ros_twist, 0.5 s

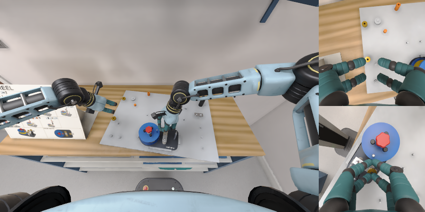R 374 -20 106, -11 25 -96, 90 43 0, 0, tips 19 -5 132, 19 7 132, -19 5 131, -19 -8 131. L 464 265 145, 41 -11 -90, -25 -97 0, 21, tips 19 18 109, 19 -18 109, -19 -19 109, -19 19 109. Base. Head 0 52. Camera 129 1 582, 62 0 -78, 0 -100 0

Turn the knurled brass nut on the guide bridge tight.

right_twist: {linear: {x: 0.004, y: -0.001, z: -0.004}, angular: {x: 0.00, y: -0.01, z: -0.17}}
right_gripper: {position: 0.000}
right_thumb: {thumb_x: 0.000, thumb_y: -0.003, thumb_z: -0.001}
right_index: {index_x: 0.000, index_y: 0.004, index_z: -0.001}
right_middle: {middle_x: 0.000, middle_y: 0.000, middle_z: 0.000}
right_ring: {ring_x: 0.000, ring_y: 0.000, ring_z: 0.000}
left_twist: {linear: {x: 0.000, y: 0.000, z: 0.000}, angular: {x: 0.00, y: 0.00, z: 0.00}}
left_gripper: {position: 0.021}
left_thumb: {thumb_x: 0.000, thumb_y: 0.000, thumb_z: 0.000}
left_index: {index_x: 0.000, index_y: 0.000, index_z: 0.000}
left_middle: {middle_x: 0.000, middle_y: 0.000, middle_z: 0.000}
left_ring: {ring_x: 0.000, ring_y: 0.000, ring_z: 0.000}
cmd_vel: {linear: {x: 0.000, y: 0.000}, angular: {z: 0.000}}
head: {pan: 0.00, tilt: 0.00}
